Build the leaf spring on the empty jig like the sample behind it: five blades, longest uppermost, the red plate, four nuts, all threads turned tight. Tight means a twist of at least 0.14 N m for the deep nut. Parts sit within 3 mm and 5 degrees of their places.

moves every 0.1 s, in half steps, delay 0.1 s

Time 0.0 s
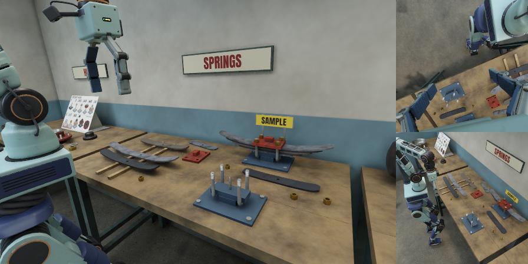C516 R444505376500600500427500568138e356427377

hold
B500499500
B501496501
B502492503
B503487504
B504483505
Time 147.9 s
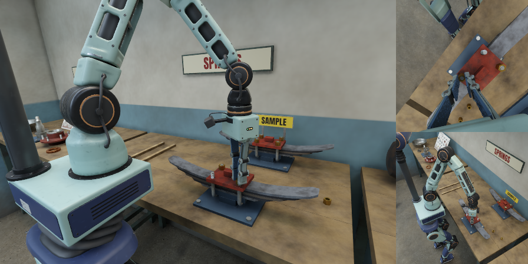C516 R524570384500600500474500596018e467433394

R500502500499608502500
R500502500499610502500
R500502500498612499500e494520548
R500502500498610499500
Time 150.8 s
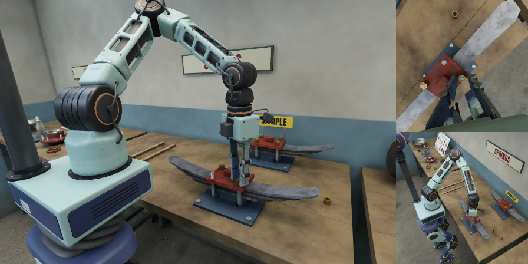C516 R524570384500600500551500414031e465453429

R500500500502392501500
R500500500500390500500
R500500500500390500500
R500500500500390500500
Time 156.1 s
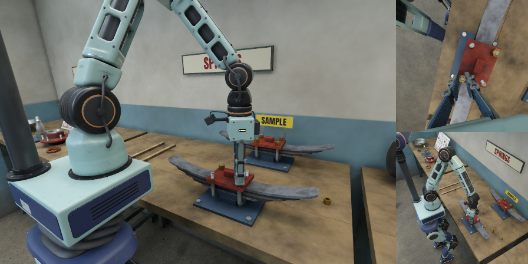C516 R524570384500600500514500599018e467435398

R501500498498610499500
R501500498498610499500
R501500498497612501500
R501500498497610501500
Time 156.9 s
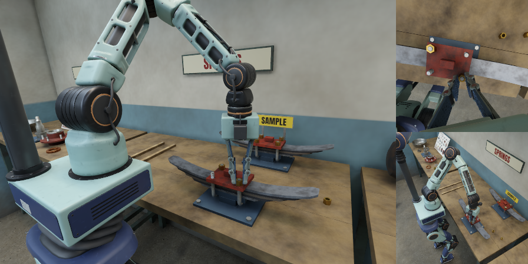C516 R524570384500600501597500476018e466444417

R500500500497610501500
R500500500497610501500e497546550
R500500500498610499500
R500500500498610499500
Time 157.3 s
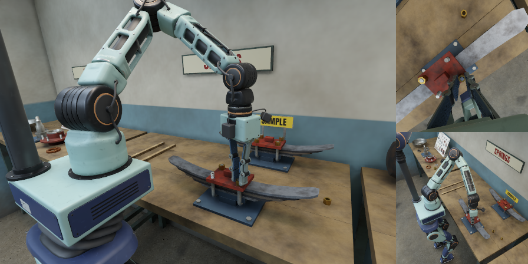C516 R524570384500600500546500411018e465452428

R500500500500598500500e500542538
R500500500500574500500
R500502500500548500500
hold
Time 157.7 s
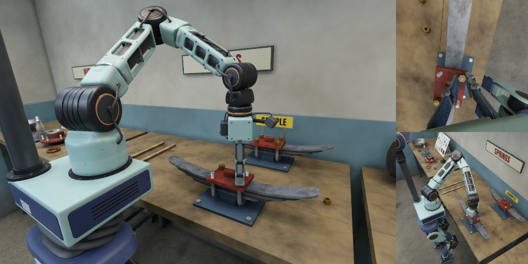C516 R524570384500600500479500402020e465460435

hold
hold
R499500502500502500514
hold
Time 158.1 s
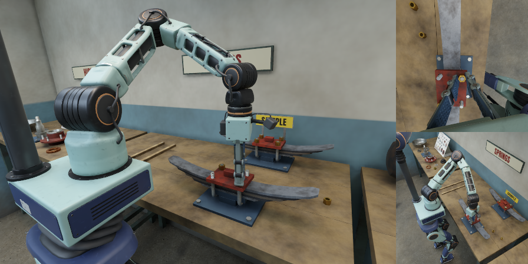C516 R524570384500600500471500404020e465461436

hold
hold
hold
hold
R501492498
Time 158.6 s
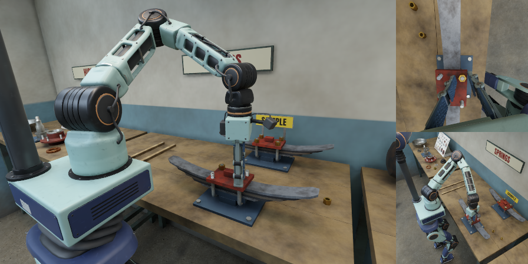C516 R524570384500600500470501405035e465461436

R501480498
R504468500500492500500
R510462504499480502500
R522464506499458502500
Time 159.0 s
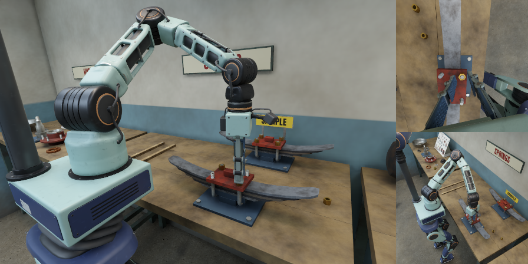C516 R524566384500600500472501404035e463459435

R533476511500428500500
R544486513500408500500
R547492515500404500500e524480468
R549498516500402500500e529484468
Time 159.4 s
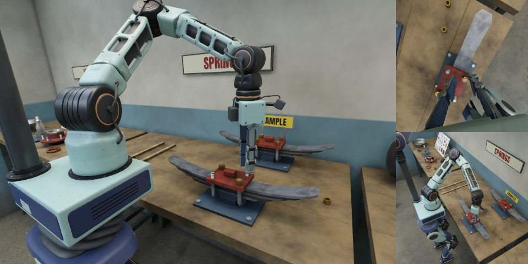C516 R531561386500600500521500402035e464454429

R547502515502402501500e530486467
R547506515503400499500e533490466
R547508515501404498500
R549512516501402498500
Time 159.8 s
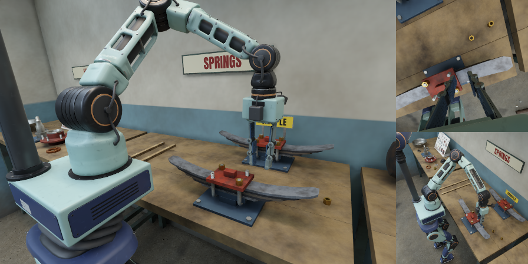C516 R542561389499600500582501442035e471451423

R547514515501402498500
R547516515501404498500
R547520515502402501500
R547526515502402501500e541518478
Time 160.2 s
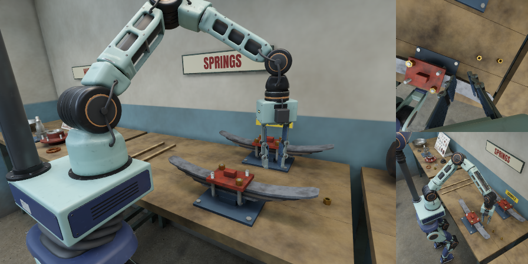C516 R552564393500600500599500513035e479451416

R547530515501402498500e540520480
R547538515501402498500e543524479
R547546515501402498500e549530478
R541560513503412499500e548536480
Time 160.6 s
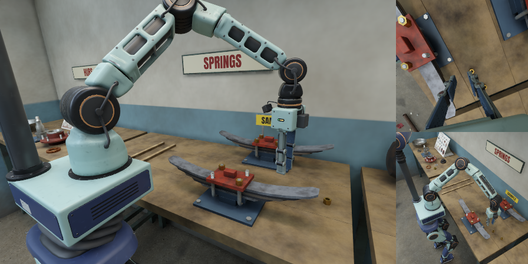C516 R563570396500600499564501577035e489456412

R533568511501428498500
R524564507501450498500
R512546503501476498500
R504526500501492498500
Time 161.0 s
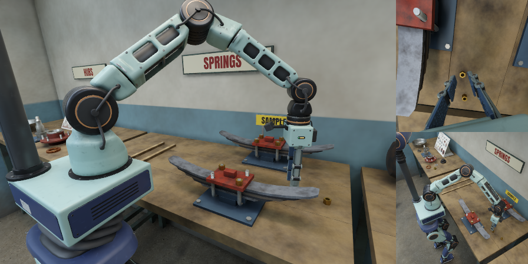C516 R570584398499600500515500599035e499465408

R500510500
hold
hold
hold
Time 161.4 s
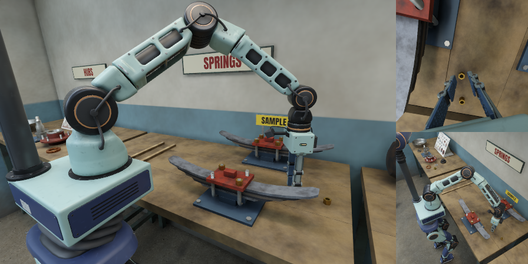C516 R571588398500600500511500599035e500467408

hold
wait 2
R501500498500512500500
R504502498500528500500
R504510498500542500500
